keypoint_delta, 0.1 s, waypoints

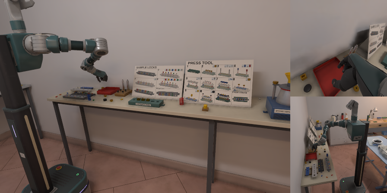R -409 335 1565, -6 88 46, 99 0 14, 24, tips 15 20 124, 15 74 125, 6 44 74, -10 41 66, -21 39 59. Base. Camera 457, -2 31 95, 100 8 0

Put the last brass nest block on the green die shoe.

R497500508496501498505501500t500500500i500500500m500500500r500500500l500500500 B500500500
